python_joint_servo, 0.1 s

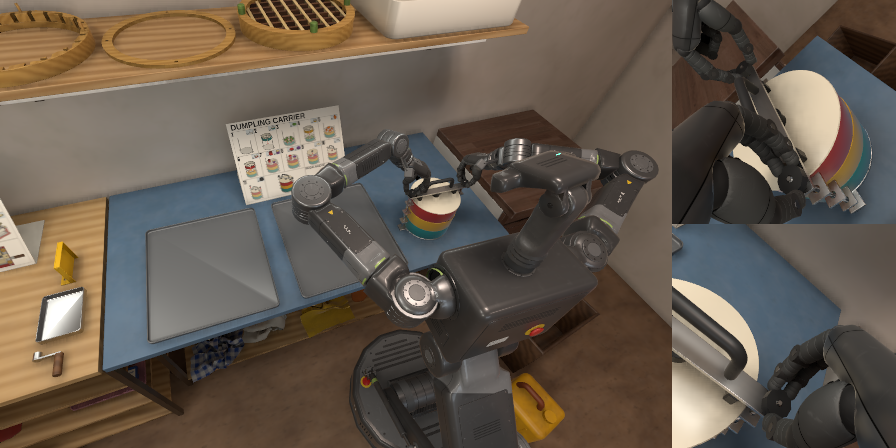R joints 115 62 -101 129 70 -73 65, 434 -210 197, 0 1 -100, 99 10 0, 18, tips 15 30 124, 24 62 126, 6 64 125, -10 43 56, -22 42 51. L joints 102 29 -90 96 116 -61 -31, 435 -12 197, 0 0 -100, 7 100 0, 19, tips 15 -29 124, 24 -64 125, 6 -62 125, -10 -42 56, -22 -42 51. Torso joints 268. Base. Camera -224 500 985, 58 -22 -78, -30 -95 5
right.servo_j([2.012, 1.083, -1.759, 2.247, 1.226, -1.267, 1.137])
right.gripper.move(0.018)
right.move_thumb(0.015, 0.030, 0.124)
right.move_index(0.024, 0.062, 0.126)
right.move_middle(0.006, 0.064, 0.125)
right.move_ring(-0.010, 0.043, 0.056)
right.move_little(-0.022, 0.042, 0.051)
left.servo_j([1.786, 0.501, -1.570, 1.672, 2.029, -1.062, -0.543])
left.gripper.move(0.019)
left.move_thumb(0.015, -0.029, 0.124)
left.move_index(0.024, -0.064, 0.125)
left.move_middle(0.006, -0.062, 0.125)
left.move_ring(-0.010, -0.042, 0.056)
left.move_little(-0.022, -0.042, 0.051)
torso.move(0.268)
base.move(0.000, 0.000, 0.000)

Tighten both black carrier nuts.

right.servo_j([2.022, 0.899, -1.778, 2.234, 1.187, -1.601, 1.716])
right.gripper.move(0.003)
right.move_thumb(0.018, 0.046, 0.119)
right.move_index(0.022, 0.052, 0.123)
right.move_middle(0.006, 0.057, 0.122)
right.move_ring(-0.011, 0.043, 0.056)
left.servo_j([1.705, 0.364, -1.473, 1.423, 2.191, -1.398, -1.096])
left.gripper.move(0.004)
left.move_thumb(0.016, -0.041, 0.120)
left.move_index(0.023, -0.058, 0.124)
left.move_middle(0.006, -0.055, 0.122)
left.move_ring(-0.011, -0.042, 0.056)
torso.move(0.270)
